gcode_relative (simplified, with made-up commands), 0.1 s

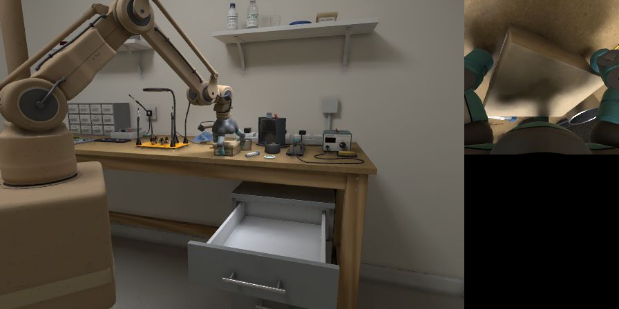R 657 259 862, 20 19 -96, 68 68 28, 113, tips 0 -67 120, 58 34 120, -58 34 120. Camera 152 -798 1039, 44 88 -19, 89 -45 0

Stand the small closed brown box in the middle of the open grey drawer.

G91 G1 X0.0 Y0.0 Z0.0 A0.0 B0.0 C0.0 S107.9
M100 (thumb) 0.0 -4.6 0.0
M100 (index) 3.4 1.2 0.5
M100 (middle) -3.4 1.2 0.5
